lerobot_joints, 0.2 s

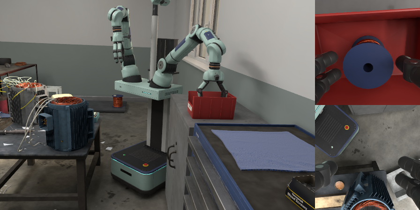R joints -60 34 -23 82 -23 93 -25, 450 129 1163, -8 11 -99, 81 58 0, 95, tips 0 -60 177, 15 58 178, -15 58 178. L joints 74 29 28 68 -51 84 66, 370 798 989, 1 0 -100, 71 -70 0, 90, tips 0 56 177, 15 -56 179, -15 -55 178. Torso joints 499. Camera 1641 1476 1326, -74 -62 -26, -65 76 4
{"right_j1.pos": -59.9, "right_j2.pos": 34.3, "right_j3.pos": -22.5, "right_j4.pos": 82.3, "right_j5.pos": -22.7, "right_j6.pos": 93.1, "right_j7.pos": -24.8, "right_grip.pos": 62, "right_thumb_x.pos": 0.0, "right_thumb_y.pos": -59.6, "right_thumb_z.pos": 176.6, "right_index_x.pos": 15.2, "right_index_y.pos": 57.9, "right_index_z.pos": 178.1, "right_middle_x.pos": -15.2, "right_middle_y.pos": 57.7, "right_middle_z.pos": 178.3, "left_j1.pos": 74.3, "left_j2.pos": 28.8, "left_j3.pos": 28.1, "left_j4.pos": 68.4, "left_j5.pos": -51.3, "left_j6.pos": 84.0, "left_j7.pos": 65.7, "left_grip.pos": 59, "left_thumb_x.pos": 0.0, "left_thumb_y.pos": 56.3, "left_thumb_z.pos": 176.6, "left_index_x.pos": 15.2, "left_index_y.pos": -56.5, "left_index_z.pos": 178.5, "left_middle_x.pos": -15.2, "left_middle_y.pos": -55.1, "left_middle_z.pos": 177.9, "t1.pos": 499.1}

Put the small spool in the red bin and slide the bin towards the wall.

{"right_j1.pos": -59.9, "right_j2.pos": 34.4, "right_j3.pos": -22.5, "right_j4.pos": 82.3, "right_j5.pos": -22.7, "right_j6.pos": 93.1, "right_j7.pos": -24.8, "right_grip.pos": 62, "right_thumb_x.pos": 0.0, "right_thumb_y.pos": -60.0, "right_thumb_z.pos": 176.7, "right_index_x.pos": 15.2, "right_index_y.pos": 58.1, "right_index_z.pos": 178.5, "right_middle_x.pos": -15.2, "right_middle_y.pos": 57.6, "right_middle_z.pos": 178.5, "left_j1.pos": 73.0, "left_j2.pos": 27.4, "left_j3.pos": 27.4, "left_j4.pos": 65.5, "left_j5.pos": -51.9, "left_j6.pos": 88.9, "left_j7.pos": 62.2, "left_grip.pos": 47, "left_thumb_x.pos": 0.0, "left_thumb_y.pos": 46.3, "left_thumb_z.pos": 176.6, "left_index_x.pos": 15.2, "left_index_y.pos": -45.5, "left_index_z.pos": 178.5, "left_middle_x.pos": -15.2, "left_middle_y.pos": -44.1, "left_middle_z.pos": 177.9, "t1.pos": 499.0}
